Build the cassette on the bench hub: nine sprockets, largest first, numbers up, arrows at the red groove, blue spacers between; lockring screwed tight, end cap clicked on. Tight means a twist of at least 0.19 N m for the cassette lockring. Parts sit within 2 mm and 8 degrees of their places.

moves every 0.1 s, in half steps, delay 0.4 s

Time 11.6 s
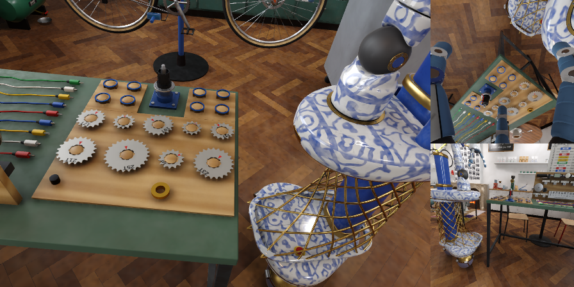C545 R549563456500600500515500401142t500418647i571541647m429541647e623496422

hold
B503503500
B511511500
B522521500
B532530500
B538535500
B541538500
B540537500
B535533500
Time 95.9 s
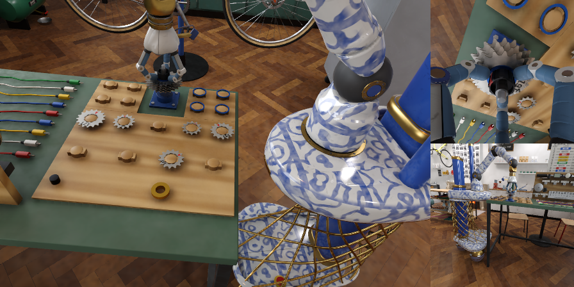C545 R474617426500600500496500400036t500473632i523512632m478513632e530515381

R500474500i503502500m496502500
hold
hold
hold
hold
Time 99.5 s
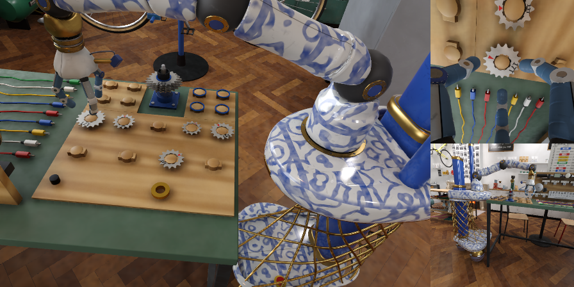C545 R429619396500600500465500406061t500457646i531518646m469518646e507546375

R498540500e492520492
R498544500
R498532500
R500518500
R500506500
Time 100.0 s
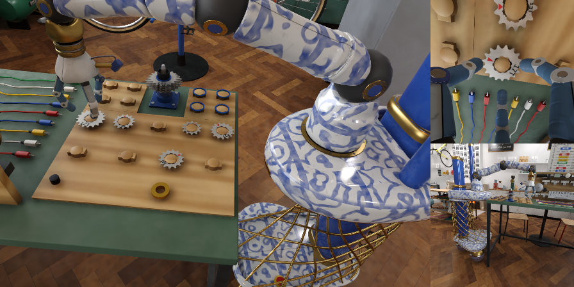C545 R429622396500600500465500406059t500461647i532518646m468519646e507547375

hold
hold
Rt500505500i497498500m504497500
hold
Rt500505500m504497500
Rt500505500i501500500m505497500
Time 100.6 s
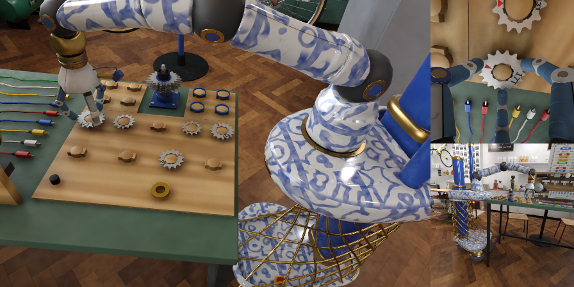C545 R429629396500600500465500406060t500462647i533519646m467519647e506550374

hold
R502504500t500504499i496497499m505498499
Rt500507498i491495498m508495497
Rt500509497i487493497m512493496
R500496500
R500480500
R502452502500498500500
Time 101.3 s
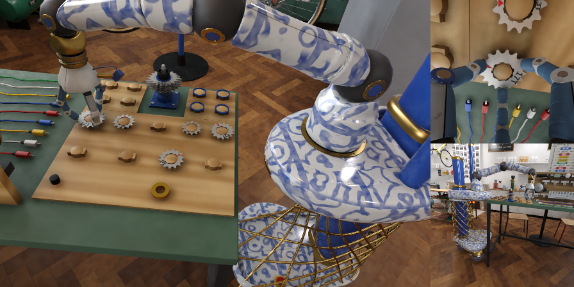C545 R429629396500600500465500406055t500466647i533519646m470518647e506550374

R508426504500496500500
R520416514500494500500
R538420526500490500500
R558432538500488500500
R570448548500486498500e546430496
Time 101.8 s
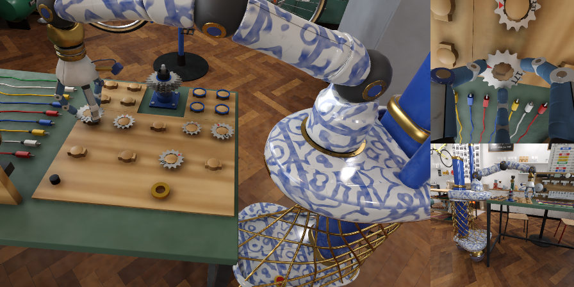C545 R429622396500600500466500406055t500467647i533519647m470518647e507548375

R578464554500484498500
R582474556500484498500
R584482558502484498500
R584490558502484498500
R582494556502488498500
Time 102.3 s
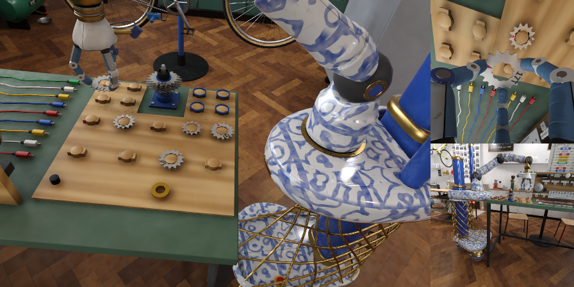C545 R442605405499600500476500403055t500467647i533519647m470518647e516531375

R578498556500492498500e540466514
R566500548500494498500e530474512
R550500534e522482508
R530500520
R512500508
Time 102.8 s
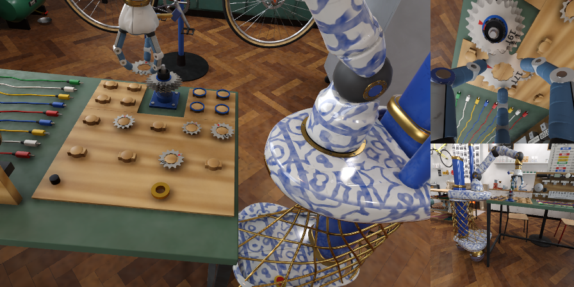C545 R464601420499600500488500401054t500467647i533519647m470518647e530515378

hold
hold
hold
R500502500
R498506500502502496500
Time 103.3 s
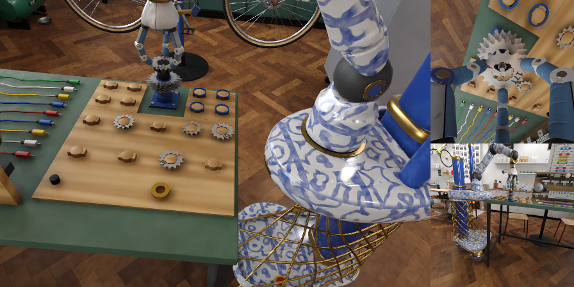C545 R474601426500600500490500400054t500467647i533519647m470518647e535511380

R496510498502502494500
R494512498502502494500
R496510500504500494500
R498510500504500494500
R496510498504500492500
R496512498504500492500
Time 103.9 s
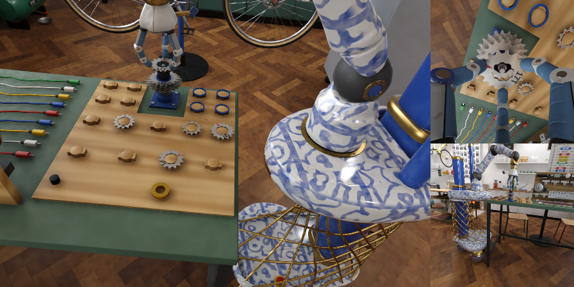C545 R473603426503600501489501401054t500467647i533519647m470518647e533512380

R496512498504500492500
R498510498504500492500
R500510500502500494500
R504506502
R508502504
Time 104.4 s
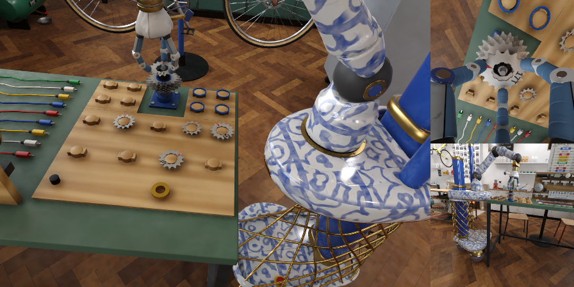C545 R472606426509600504489505401054t500467647i533519647m470518647e529516378

R508502504498500506500
R506504502494500516500
R504502502492500518500
R502502502492500516500
R500506500496500510500
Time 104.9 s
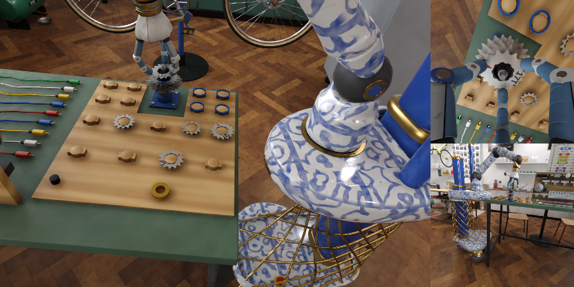C545 R473608426513599505490507401054t500467647i532519647m470518647e527518378

R500510500
R500510500
R500512500
R500510500
R500510500
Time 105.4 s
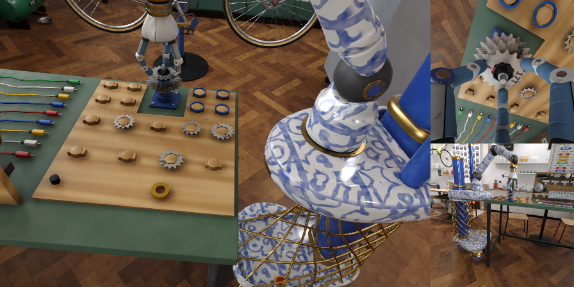C545 R473609426500600500489500401054t500467647i533519647m470518647e532513381

R500508500
hold
hold
hold
Rt500508498i489494497m510493497
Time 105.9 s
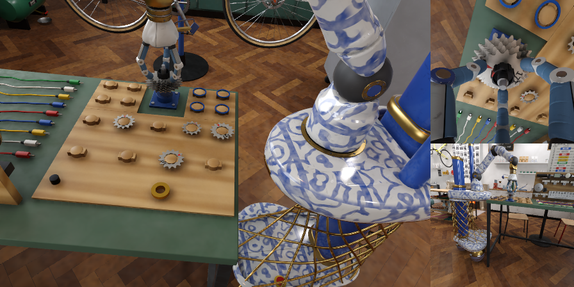C545 R473612426500600500489500401054t500467647i533519647m470518647e531514381

Rt500497502i498499501m500499501
Rt500477504i512507503m486507503
Rt500461503i531518502m467518502
Rt500462500i536521499m464521500
Rt500476496m474515496
Rt500487496i513508496m486508496
hold
Rt500496499
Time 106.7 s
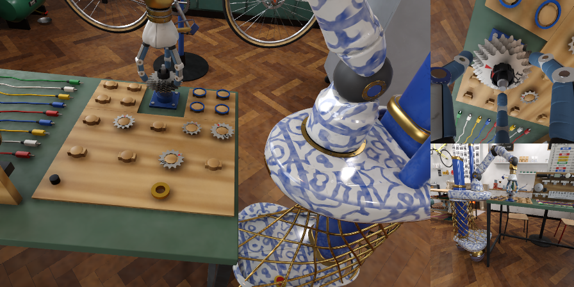C545 R473613426500600500489500401088t500445651i545525650m457525650e531514381

Rt500497499
R500490500t500509500i496497500m504498500
R504470500t500513500i491495500m509495500
R512454502498506500500t500512500i489494500m510494500
R530450506498522500500t500508500i490494500m509494500e532478492
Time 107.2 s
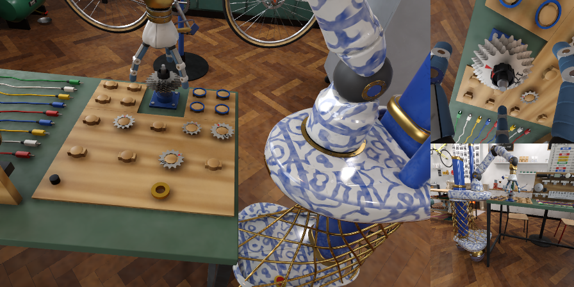C545 R473613426500600500489500401142t500418647i571541646m429541647e531514381

R546460510500540500500t500506500i490494500m509494500e538474486
R560476510500556500500t500505500i490494500m510494500e538474486
R566490510500566498500t500505500i490494500m510495500
R566500510500574498500t500506500i490494500m510495500
R566504512500578498500t500507500i490494500m510495500
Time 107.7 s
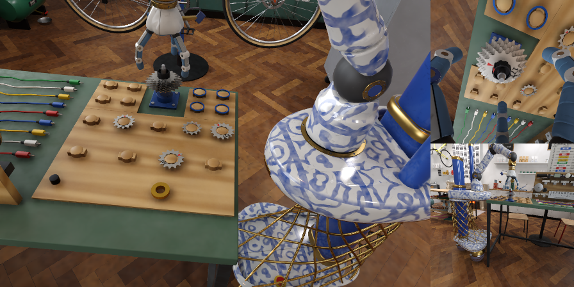C545 R478604427500600500479500402118t500433647i558533647m441534647e536511380

R566508512500580498500t500508499i490494498m510494499
R564514512500580498500t500508499i490494494m510494495e518492488
R564520510498576498500t500509500i490494490m510494491e512496486
R562526510500572498500t500509500i490495488m511494487
R556532510500564498500t500511495i496498494m504497494
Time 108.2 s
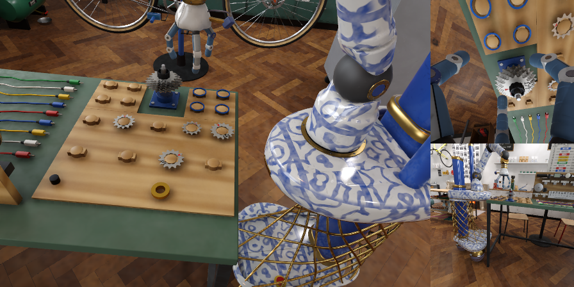C545 R495602430499600500424499435089t500443647i543524647m457525647e546504377

R550542510500550498500t500512491i497498496m504498495
R544558508500528498500t500512488
R534564506500512500500t500508495i497498498m503498498
R520556504t500498501i499500499m500500499
R508538502t500499500
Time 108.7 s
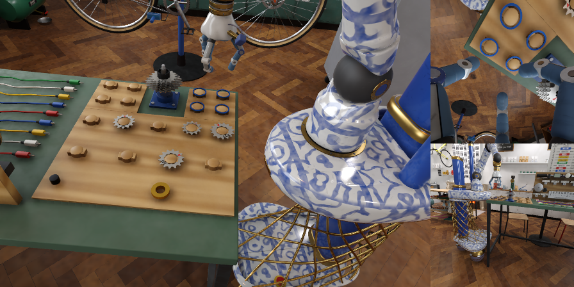C545 R511609432499600500400499495056t500458644i529517634m471517635e549503375

R502518500t500502497i499500499m501499499
Rt500503498i496498498m504498498
Rt500501498i501500500m499500500
Rt500500498i502501501m499501500
R500506500m498501501
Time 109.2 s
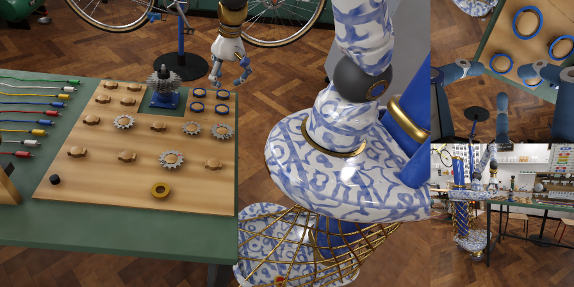C545 R517622433500600500400500504049t500465637i527515632m473516633e543506378

R500518500t500501499
R502532500e474516504
R502540500
R502538500
R500526502
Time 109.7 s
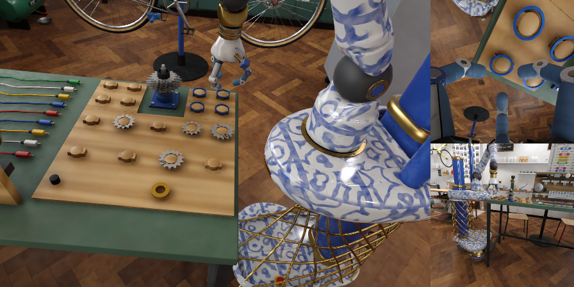C545 R517624433500600500400500504047t500468633i527516632m473516632e543506378

R500514500
hold
hold
hold
Rt500504500i496498500m504498500
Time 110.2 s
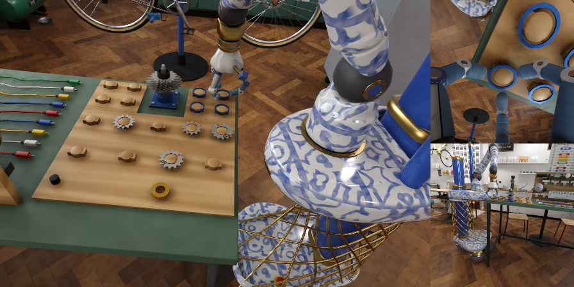C545 R517632434500600500400500504047t500468633i527516632m473516632e536510381

Rt500509500i492495500m509495500
Rt500500499i499499499m501499499
Rt500503498i495497498m505497498
Rt500503499i495497498m505497498
Rt500505499i494497498m506497498
Rm505497498
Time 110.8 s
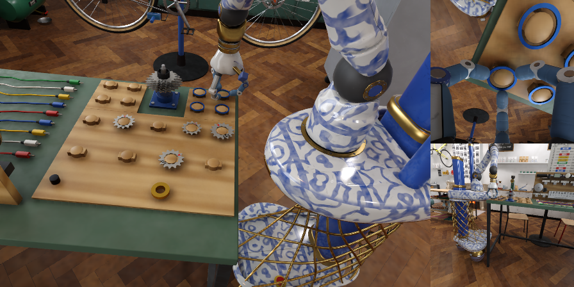C545 R517633433500600500400500504036t500474633i523513633m478513633e536510381

Rt500505498i494496497m506496497
R500496500i493496497m507496497
R500480500
R500460500500496500500
R496442500500484500500
R490432500500470498500
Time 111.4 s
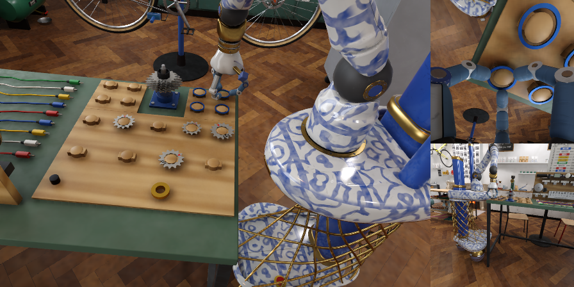C545 R517632433500600500400500504035t500474632i522513632m479512632e536510381

R480432496500454498500
R468438494500440500500e536482496
R456448492500430500500
R444458490500424500500
R436468488500422500500
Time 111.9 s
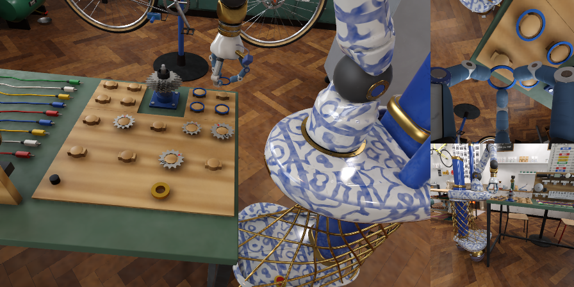C545 R516619433500600500401500488034t500474633i522512632m479512632e545505379

R434474488500422500500
R432482488500422500500
R430488488500426500500
R430492488500430502500e464518502
R430494488500438502500
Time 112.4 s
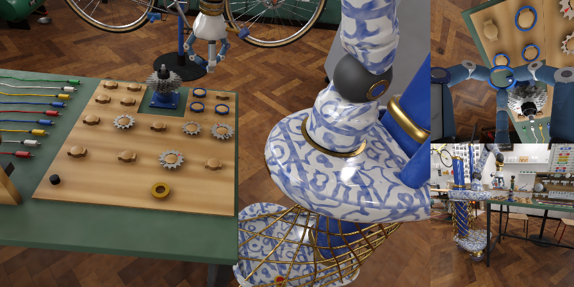C545 R502607431500600500429500430034t500474633i522512632m479512632e550502379

R430498486500450502500
R434500488498466502500
R446500492498484502500
R464500494500496502500
R482500496
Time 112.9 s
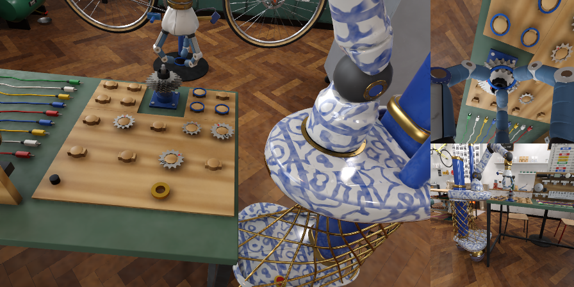C545 R484605428501600501485501401034t500474633i522512632m479512632e541507380

hold
hold
hold
R500508500502500496500
R498518498506500490500
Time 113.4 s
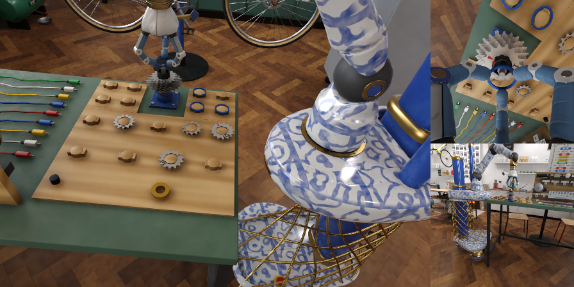C545 R474605426500600500496500400034t500474633i522512632m479512632e534511381

R496524496508500484500
R496526496510500480500
R496520500510500482500
R498514500508500486500
R502508500
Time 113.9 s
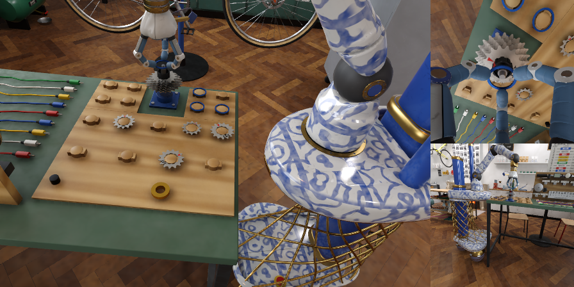C545 R473607426503600502496502400034t500474633i522512632m479512632e532513381

R502504500
R504500502
R506500504500500502500
R506500502496500510500
R504500502490500518500
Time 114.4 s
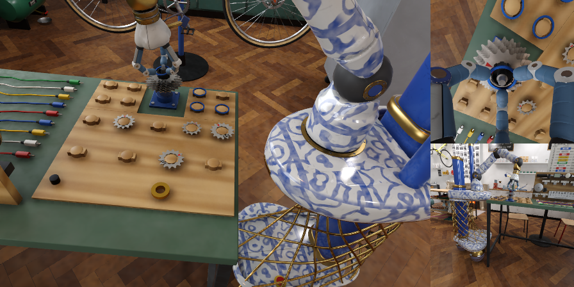C545 R473611426517598509497509401034t500474633i522512632m479512632e525519378

R502502502488500522500
R502504500488500522500e524480514
R502508500
R500514500
R498516500
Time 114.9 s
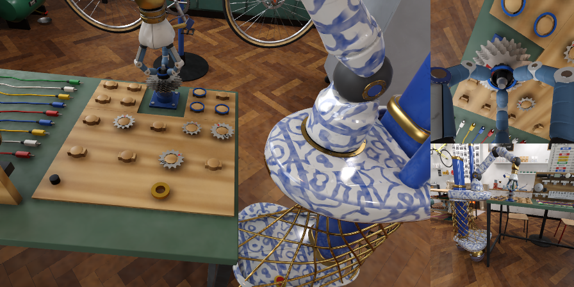C545 R474612426510599506496506400034t500474633i522513632m479512633e528516379

R500512500
R500506500
hold
R500500500
hold
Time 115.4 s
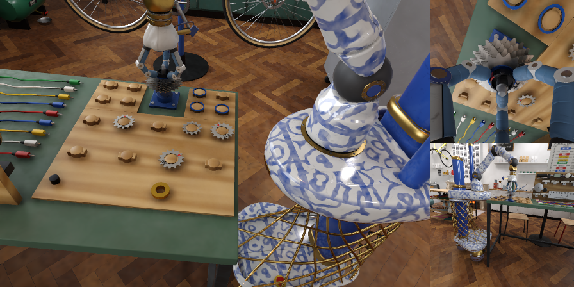C545 R474615426500600500496500400034t500474633i522513632m479512633e531514381

Rt500504498i495497497m505497497
Rt500501499i498499499m502499499
R500498500t500499500i501500500m499500500
R500496500t500498500i501501500m499501500
R500492500t500498500i502501500m498501500
R500478500t500495500i505503500m494503500
R500466500m495503500
R502474500
hold
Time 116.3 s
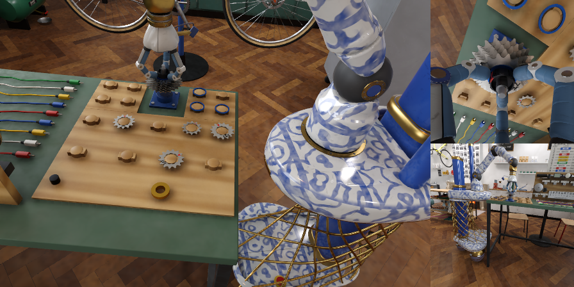C545 R474615426500600500496500400036t500473633i522513632m478512633e530515381

hold
hold
hold
Rt500495505i505503505m495503505
Rt500480513i519511513m481511513
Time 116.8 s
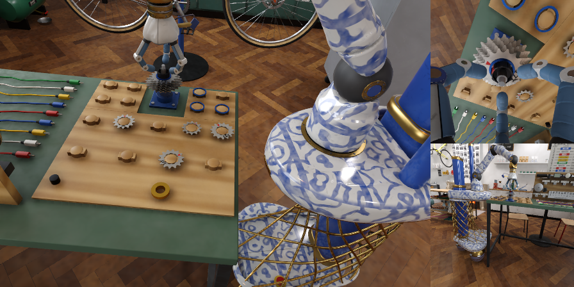C545 R474610426500600500496500400047t500468632i527516633m473516633e533513381

Rt500462514i529517514m471517514
Rt500460508i533519508m467519508
Rt500472501i522513502
Rt500486499i515509499m485509499
Rt500495499
hold
R500496498t500505500i497498500m502498500
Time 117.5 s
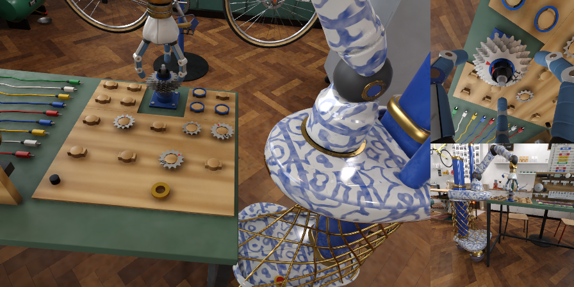C545 R474610426500600500496500400102t500439648i550529647m450529647e533513381

R506478494t500511500i492495500m508495500
R516460488t500512500i490494500m509494500
R540456470500504502500t500509499i491495499m509495499
R564466450500508500500t500506499i491495499m509495499
R580484438500512498500t500504500i490494500m509495500
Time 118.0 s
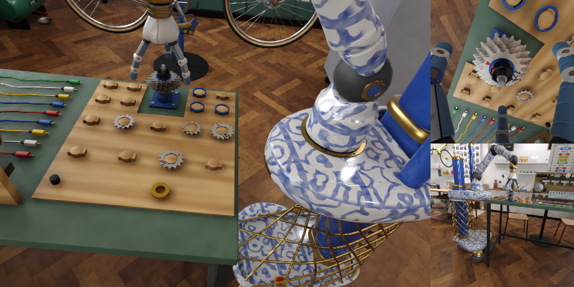C545 R474610426500600500496500400142t500420647i570540647m430541647e533513381

R584500434500514498500t500505500i489494500m510494500
R586510434498516498500t500506500i489494500m511494500
R586514434498516498500t500508500i490494500m510494500
R584522434500514498500t500508500i489494500m510494500
R582532436500512498500t500508500i490494500m510494500
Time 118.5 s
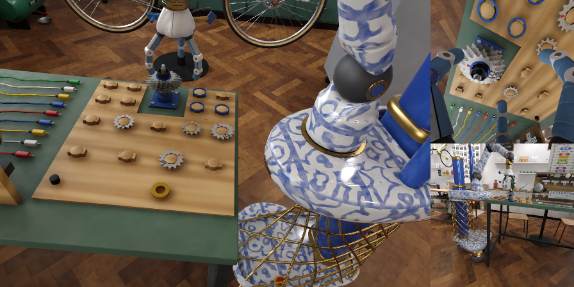C545 R486601416499600501491500400111t500435647i554531646m445532647e549503378

R572548444500508498500t500508500i490494500m510494500
R558558454498504498500t500509500i496497500m510495500
R536556472t500510500i496497500m505498500
R516544488t500512500i496498500m504498500
R506524498t500505500i499500500m501499500
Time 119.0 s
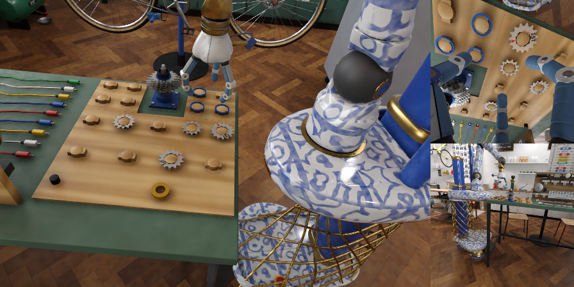C545 R508607399499600501477500403080t500446647i538522647m460523647e572496382

R502508500500500500500t500503499i494497498m507496498
Rt500502500i499499500m501499500
Rt500501500m501499500
R498500500500498500500t500505499i496498499m504498499
R498506498500482500500t500504500i500501500m498501500
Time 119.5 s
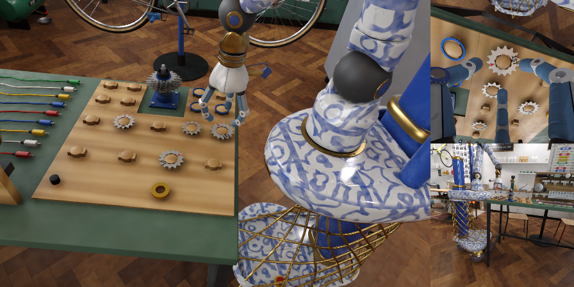C545 R516619392500600500476500403058t500461647i531518647m469518647e570496380

R498512498500464500500t500503500i497498500m502499500
R500516498500452500500i503501501m497502501
R500516498500448500500
R500516498500450500500
R498516498500458500500i501501500
